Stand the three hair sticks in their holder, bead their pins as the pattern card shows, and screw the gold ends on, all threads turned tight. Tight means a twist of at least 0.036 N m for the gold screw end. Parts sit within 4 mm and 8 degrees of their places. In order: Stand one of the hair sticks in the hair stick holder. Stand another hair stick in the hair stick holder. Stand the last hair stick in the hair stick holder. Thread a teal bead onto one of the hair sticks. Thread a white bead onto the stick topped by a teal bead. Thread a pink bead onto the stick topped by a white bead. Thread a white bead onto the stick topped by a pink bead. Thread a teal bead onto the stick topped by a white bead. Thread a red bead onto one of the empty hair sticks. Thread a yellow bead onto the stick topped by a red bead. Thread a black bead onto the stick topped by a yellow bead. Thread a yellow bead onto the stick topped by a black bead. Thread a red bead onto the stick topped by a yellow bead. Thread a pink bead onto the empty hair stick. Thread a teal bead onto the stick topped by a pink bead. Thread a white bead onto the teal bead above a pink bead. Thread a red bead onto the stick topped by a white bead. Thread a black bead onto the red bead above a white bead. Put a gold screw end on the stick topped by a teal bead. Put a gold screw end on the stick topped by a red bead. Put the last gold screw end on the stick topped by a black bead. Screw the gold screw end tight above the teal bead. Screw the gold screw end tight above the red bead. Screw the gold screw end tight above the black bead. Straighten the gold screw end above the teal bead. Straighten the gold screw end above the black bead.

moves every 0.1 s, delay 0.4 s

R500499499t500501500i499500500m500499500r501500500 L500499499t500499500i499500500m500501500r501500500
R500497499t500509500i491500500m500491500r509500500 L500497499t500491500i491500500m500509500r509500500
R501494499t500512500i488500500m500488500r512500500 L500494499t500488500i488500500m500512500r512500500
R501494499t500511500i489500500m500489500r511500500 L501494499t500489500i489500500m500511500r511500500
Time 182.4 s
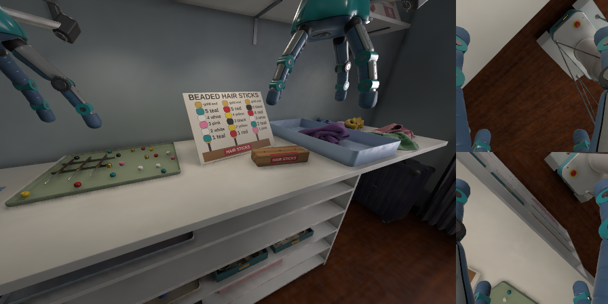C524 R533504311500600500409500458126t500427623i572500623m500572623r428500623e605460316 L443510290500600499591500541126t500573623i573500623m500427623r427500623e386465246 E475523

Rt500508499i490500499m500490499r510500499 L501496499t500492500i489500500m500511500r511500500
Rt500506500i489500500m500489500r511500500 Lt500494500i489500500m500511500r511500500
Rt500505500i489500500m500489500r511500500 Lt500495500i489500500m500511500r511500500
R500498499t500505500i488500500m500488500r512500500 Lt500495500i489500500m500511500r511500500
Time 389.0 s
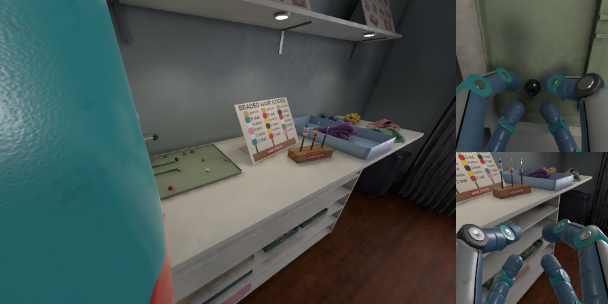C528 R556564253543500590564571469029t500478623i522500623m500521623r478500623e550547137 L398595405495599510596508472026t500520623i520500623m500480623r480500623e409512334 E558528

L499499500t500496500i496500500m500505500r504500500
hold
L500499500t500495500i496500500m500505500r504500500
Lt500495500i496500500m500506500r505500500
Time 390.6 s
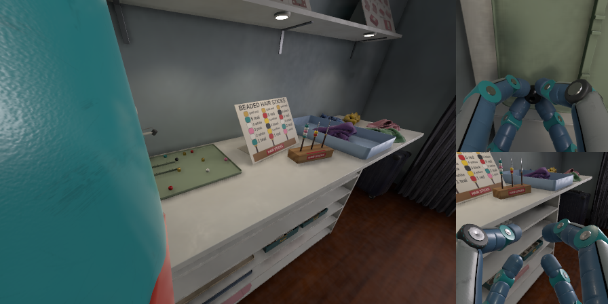C528 R556564254543500590564571469029t500478623i522500623m500521623r478500623e550547137 L398586405495599510597507477011t500513624i512500623m500488624r487500624e403508332 E558528

L545481488499486499500e499499499
L547483487499485499500
L548483487499485498500
L547483487499486498500
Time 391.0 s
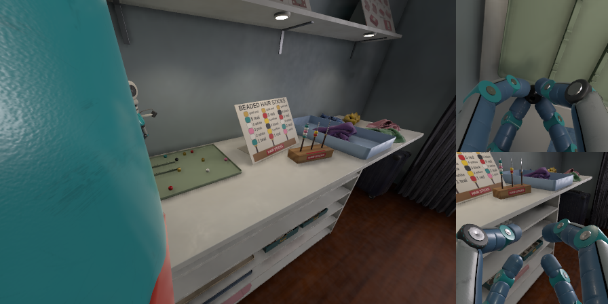C528 R556564254543500590564571469029t500478623i522500623m500521623r478500623e550547137 L406568402495600507600505499011t500513624i512500623m500488624r487500624e396498330 E558528

L547484487499486498500
L547484487499486498500
L547483487498486499500
L547483487498486499500e518505514
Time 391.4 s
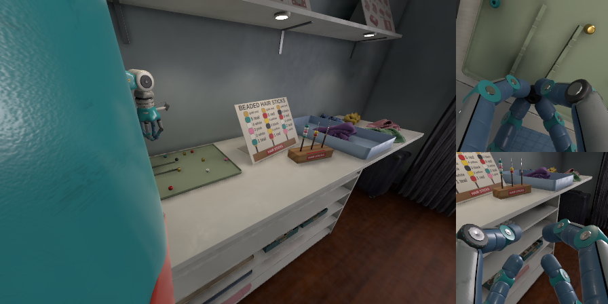C528 R556564254543500590564571469029t500478623i522500623m500521623r478500623e550547137 L426560397496600505598503521011t500513624i512500622m500488624r487500623e396497330 E558528

L547483487499486498500i496500498m501509495
L547484487499486498500
L547483486499485498500m501509495
L547483487499486499500m501509495e524493519
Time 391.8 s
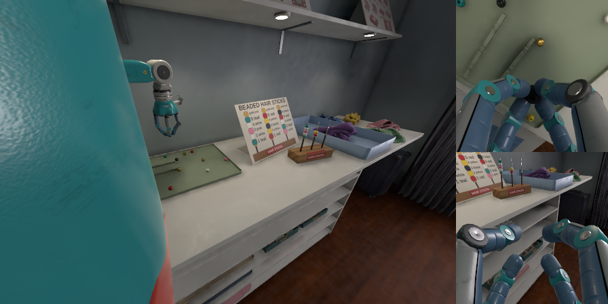C528 R556564253543500590564571469029t500478623i522500623m500521623r478500623e550547137 L446553391497600503592502540011t500513624i512500622m500488624r487500623e401497335 E558528

L543484488499487499500m501509496e523490518
L536486490499489498500m502509496e520492514
L521492493500493498500m502509496e512495508
L507497498m502509495e504498503
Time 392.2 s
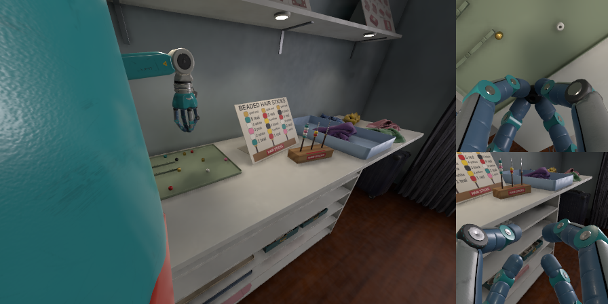C528 R556564253543500590564571469029t500478623i522500623m500521623r478500623e550547137 L467547385498600501581501558011t500513624i512500623m500488623r487500623e410499342 E558528

Lm502509495e501501500
Lm502509495
Lm502509496
Lm502509496
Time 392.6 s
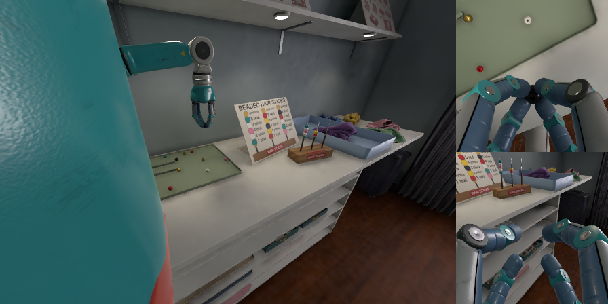C528 R556564253543500590564571469029t500478623i522500623m500521623r478500623e550547137 L482542381500600500571500570011t500513624i512500623m500488624r487500623e418495348 E558528

Lm502509496
Lm502510496 B502500499
Lm502510496 B509500497
Lm502510495 B518500494
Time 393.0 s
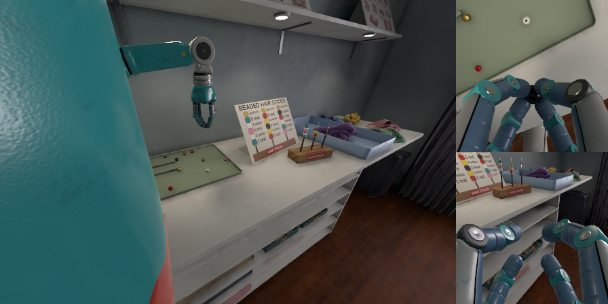C528 R556564253543500590564571469029t500478623i522500623m500521623r478500623e550547137 L482542381500600500571500570011t500513624i512500623m500488623r487500623e418496348 E558528

Lm502510495 B527500492
L503500501499500501500m502510495 B535500489
Lt500493497m502509495 B544500486
Lm502509495 B552500484
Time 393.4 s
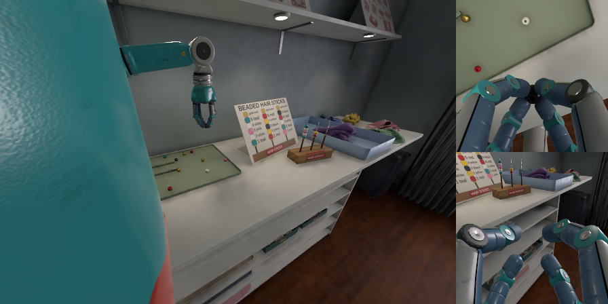C528 R556564254543500590564570469029t500478623i522500623m500521623r478500623e551547137 L482542381500600501571499570011t500513624i512500623m500488624r487500623e419496348 E558528

Lm502509495 B557500482
L501499501m502509495 B562499480
Lm502509496 B567499479
Lm502509496 B569499481
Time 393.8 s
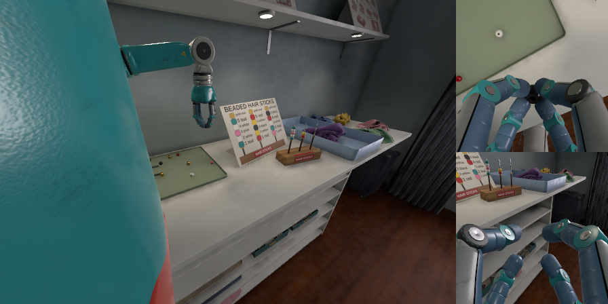C528 R556564254543500590564570469029t500478623i522500623m500521623r478500623e550547137 L482542381500600500571500570011t500513624i512500623m500489624r487500623e419496348 E558528

L501499500m502509496 B570499479
Lm502510495 B569498480
Lm502510495 B567498482
L499499499m502510495 B564497485
